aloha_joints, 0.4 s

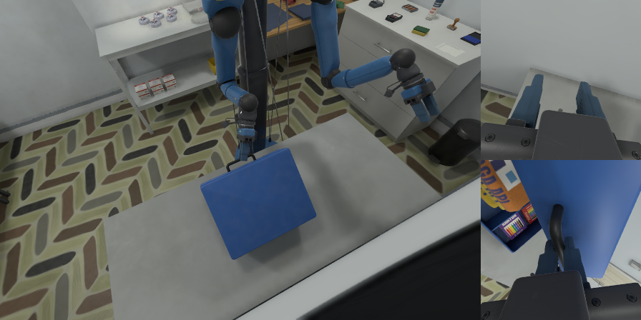R joints 5 -26 142 -25 -75 -86, 384 -336 1065, 57 -47 -67, 75 -3 66, 12. L joints 10 19 118 4 -82 -3, 651 299 1198, 82 8 -57, 10 -100 0, 46. Torso joints 789. Base. Camera 862 -535 1823, -52 20 -83, 46 88 -8
[0.168, 0.323, 2.063, 0.061, -1.428, -0.050, 0.49, 0.093, -0.451, 2.472, -0.441, -1.308, -1.495, 0.13, 0.789, 0.000, 0.000, 0.000]

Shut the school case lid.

[0.168, 0.324, 2.061, 0.061, -1.427, -0.050, 0.49, 0.106, -0.593, 2.396, -0.465, -1.122, -1.413, 0.10, 0.789, 0.000, 0.000, 0.000]
